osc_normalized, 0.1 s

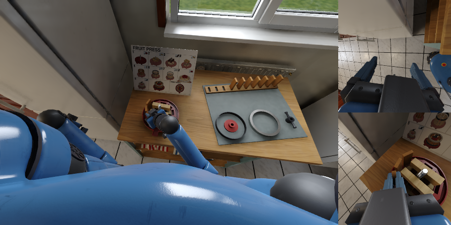R 410 157 148, 49 56 -67, 75 -66 0, 11. L 287 512 168, 23 33 -92, -21 -90 -38, 94. Base. Camera 95 8 785, 47 6 -88, 12 -99 0

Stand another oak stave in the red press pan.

[0.003, -0.003, -0.017, 0.000, 0.000, 0.000, 1.00, 0.000, 0.000, 0.000, 0.000, 0.000, 0.000, -1.00, 0.000, 0.000, 0.000]
